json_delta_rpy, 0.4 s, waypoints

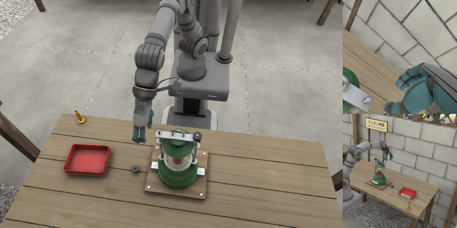R 572 -94 310, 0 -1 -100, 98 -18 0, 36, tips 13 15 104, 18 63 105, 3 63 106. Base. Camera 907 44 868, -59 -11 -80, -15 99 -2

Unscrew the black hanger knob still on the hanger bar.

{"arm": {"position": {"x": -4.1, "y": 65.2, "z": 39.7}, "rotation": {"roll": 0.0, "pitch": -0.4, "yaw": -28.7}, "thumb": {"thumb_x": 0.1, "thumb_y": -0.2, "thumb_z": 0.0}, "index": {"index_x": 0.0, "index_y": -0.5, "index_z": 0.0}, "middle": {"middle_x": 0.0, "middle_y": 0.1, "middle_z": 0.0}}, "base": {"forward": -0.1, "left": 0.0, "turn_left": 0.0}}
